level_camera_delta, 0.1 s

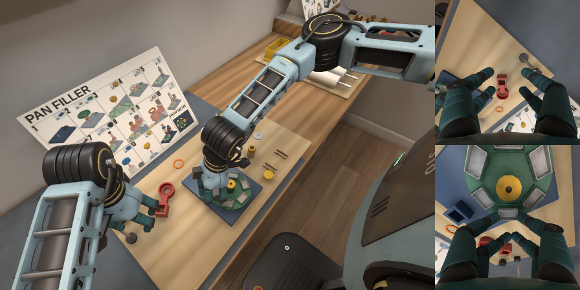R -43 542 256, -20 98 -6, 31 1 -95, 26, tips 19 -20 131, 19 22 131, -19 14 129, -19 0 128. L -199 473 159, 1 100 0, -100 1 6, 43, tips 18 30 131, 19 -29 131, -19 -29 131, -19 29 131. Base. Camera 608, -3 79 61, 100 3 0

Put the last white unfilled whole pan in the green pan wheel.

R502500500503498515485t500505498i500492498m500498499r500500500 L500500500500500500501t500500500i500500500m500500500r500500500 B500500500
